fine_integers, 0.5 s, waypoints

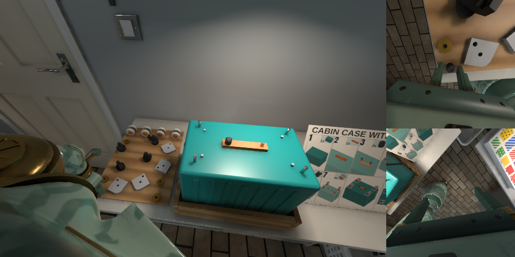R 415 -390 500, 0 0 -100, 0 -100 0, 110. L 120 502 29, 0 0 -100, 22 -97 0, 31. Base. Head 38 45. Camera 143 50 624, 56 43 -71, 61 -79 0
41510,-39027,50035,-31414,3,17,11000,11968,50196,2854,31201,3521,57,3074,0,0,0,6623,7859

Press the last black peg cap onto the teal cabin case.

41442,-39071,50086,-31413,-3,3,11000,11968,50196,2654,31206,3538,66,0,8,-21,-4,6618,7860
